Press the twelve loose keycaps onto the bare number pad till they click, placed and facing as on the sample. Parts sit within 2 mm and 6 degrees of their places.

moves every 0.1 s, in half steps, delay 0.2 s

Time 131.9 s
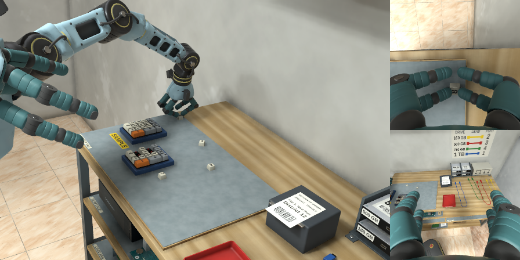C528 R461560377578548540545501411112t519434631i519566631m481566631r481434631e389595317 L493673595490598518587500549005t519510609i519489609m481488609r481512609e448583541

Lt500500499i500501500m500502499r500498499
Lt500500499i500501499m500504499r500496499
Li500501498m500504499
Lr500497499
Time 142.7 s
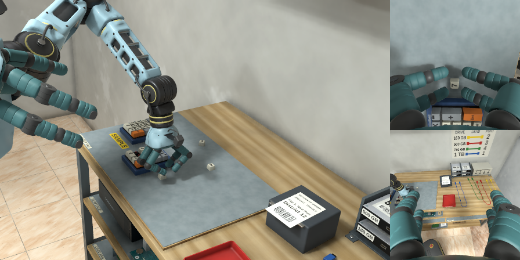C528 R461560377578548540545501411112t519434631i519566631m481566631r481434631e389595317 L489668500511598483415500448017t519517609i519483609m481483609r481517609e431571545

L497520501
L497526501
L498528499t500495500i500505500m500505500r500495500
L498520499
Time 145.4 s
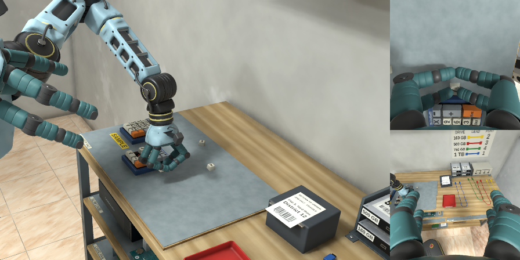C528 R461560377578548540545501411112t519434631i519566631m481566631r481434631e389595317 L488666500511598483415500448000t519507608i519493608m481489609r481511609e430570545

L472488559
L470494562t500500499e445486499
L469498563
L470502562500502500500
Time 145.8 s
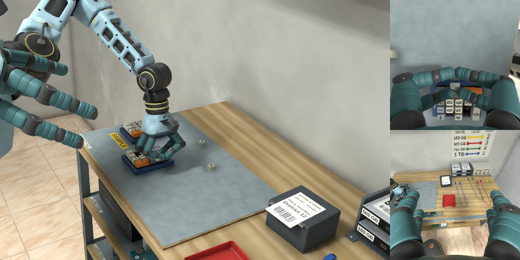C528 R461560377578548540545501411112t519434631i519566631m481566631r481434631e389595317 L485662508511598482415500448000t519506608i519493608m481489609r481511609e423566545

L471504560t500498499i500503498m500505497r500495497
L474506555
L477506547i500503498
L484506535t500500501i500501500m500502499r500498499
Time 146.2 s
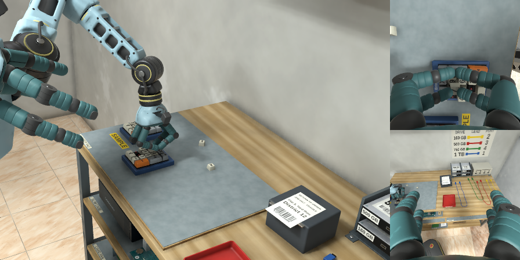C528 R461560377578548540545501411112t519434631i519566631m481566631r481434631e389595317 L480662519511598482414500448000t519506608i519493607m481489609r481511609e415565545

L489504519
L493504510t500501500
Lt500500499
hold
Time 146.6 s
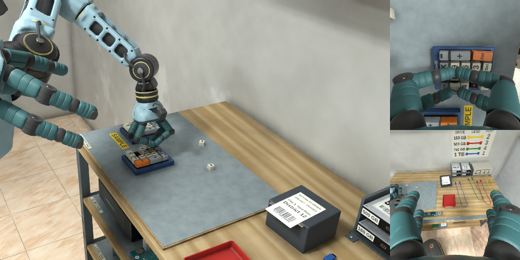C528 R461560377578548540545501411112t519434631i519566631m481566631r481434631e389595317 L478663525511598482414500448000t519507609i519493608m481489609r481511609e411565544

Lt500498499i500502499m500503498r500496498
Lt500498499i500503498m500505497r500495497
L498502499t500499500i500500499m500502499r500498499
L499506497
L499510497
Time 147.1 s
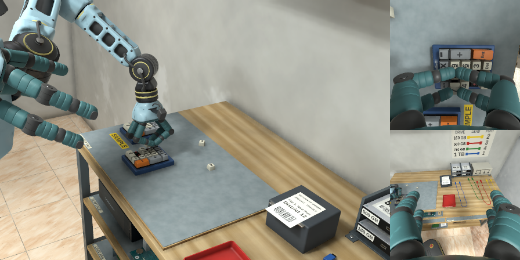C528 R461560377578548540545501411112t519434631i519566631m481566631r481434631e389595317 L478663525511598482414500448000t519506608i519494608m481489609r481511609e411565544

L498514499i500501500
L498516499t500499499i500502499m500504498r500497498
L497516501t500498498i500505497m500506496r500494496
L498514499
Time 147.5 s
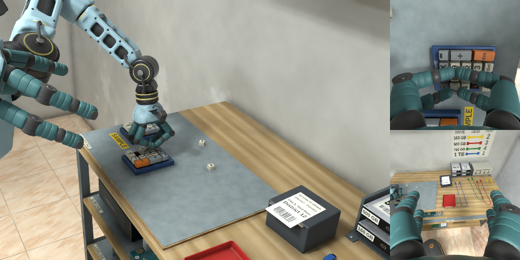C528 R461560377578548540545501411112t519434631i519566631m481566631r481434631e389595317 L478665525511598482414500448000t519507608i519493608m481489609r481511609e412565544

Lt500500499i500501498m500504497r500496497
Lt500505501i500495501m500499499r500501499
Lt500508502i500492502m500496501r500504501
Lm500495501
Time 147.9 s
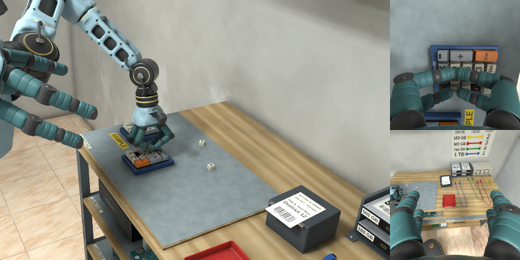C528 R461560376578548540545501411112t519434631i519566631m481566631r481434631e389595317 L478667525511598482414500448000t519507608i519494607m481490608r481510609e413566545

L497502501t500504501i500495501m500496501r500504501
hold
hold
L497500501m500498501r500503501
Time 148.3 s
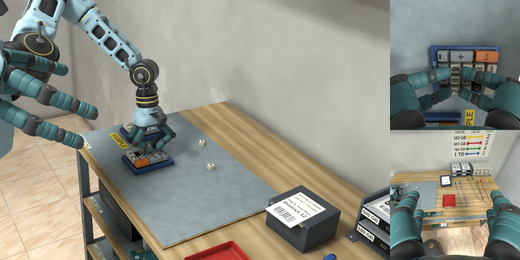C528 R461560376578548540545501411112t519434631i519566631m481566631r481434631e389595317 L478667525511598482414500448011t519514609i519486609m481487608r481513609e413566545

L498494499497500498500
L498488499495500497500
Lr500501501
Lm500501500r500499500
Lm500501500
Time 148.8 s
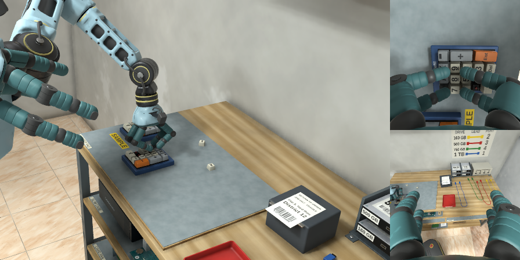C528 R462560377578548540545501411112t519434631i519566631m481566631r481434631e389595317 L478666525512598481414500448012t519514609i519486609m481485609r481515609e412566545

hold
hold
L498500499498500499500t500495500i500505500m500505500r500495500
hold
L498502499497500498500t500495500i500505500m500505500r500495500
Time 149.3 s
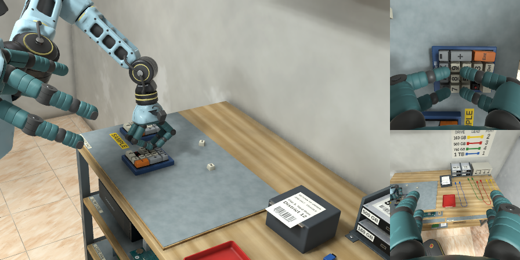C528 R462560377578548540545501411112t519434631i519566631m481566631r481434631e389595317 L478665524512597480414500448012t519514609i519486609m481486609r481515609e411566545

L498504499497500498500t500495500i500505500m500505500r500495500
L498508499t500495500i500505500m500505500r500495500
L498514499i500505500m500505500r500495500
L499520497t500498499i500502499m500502499r500498499
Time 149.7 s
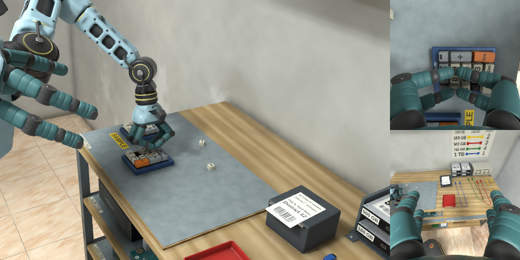C528 R461560377578548540545501411112t519434631i519566631m481566631r481434631e389595317 L478665524513597478414500448000t519508610i519492609m481492609r481509609e411566545

L499524497t500498498i500503498m500503498r500497498
L499530497t500497498
L499530497i500503498
Lt500498498m500501501
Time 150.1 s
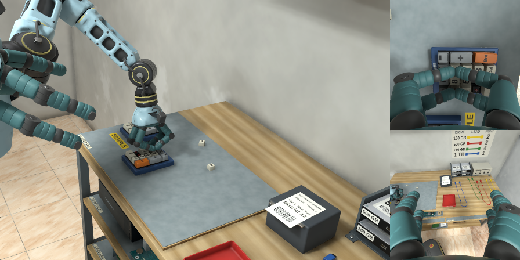C528 R461560376579547540545501411112t519434631i519566631m481566631r481434631e389595317 L478667524513597479414501448000t519506610i519493609m481494607r481506607e412567545

Lr500499502
L500524500m500501503
Lt500499499i500502498r500500504
Lm500500504r500500504
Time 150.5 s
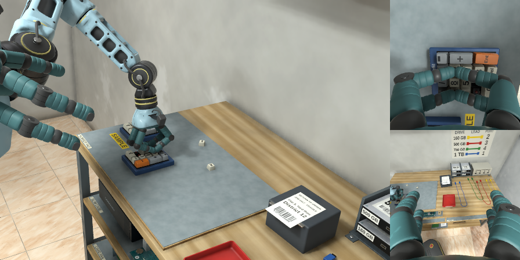C528 R461561376579547540545501411112t519434631i519566631m481566631r481434631e389595317 L478668524513597480414501448000t519506609i519493609m481494604r481506604e413567545

L500520500
L500512500r500501504
L500502500
L500484500m500499504
L507470497t500499499i500501499
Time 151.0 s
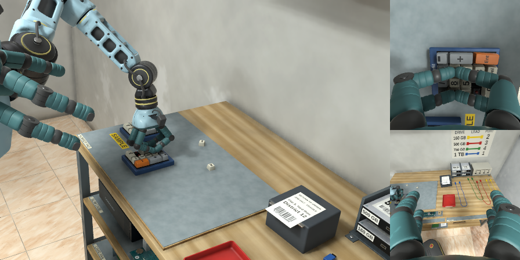C528 R461560376579547540545501411112t519434631i519566631m481566631r481434631e389595317 L478668524513597480414501448000t519506609i519493609m481494603r481506603e414567545

L527470489497502498500t500502499i500498499m500496502r500503502e499504502
L553480483500504500500t500508500i500493500m500492502r500508502e532516507
L584492473t500511500i500490500m500490501r500510501e568530510
L609500468502504501500m500492501
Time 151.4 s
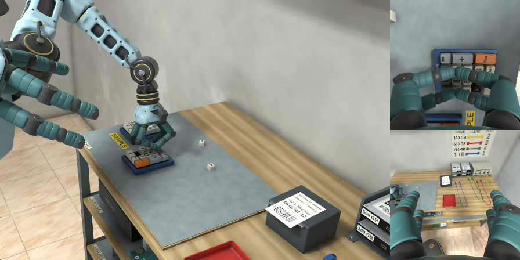C528 R462560377578548540545501411112t519434631i519566631m481566631r481434631e389595317 L480664524513597479414500449000t519506609i519493609m481492608r481508608e412566545

L624502464503504499500
L627506463504504501500i500498500
L624514464504504501500
L616522465504504501500r500499500
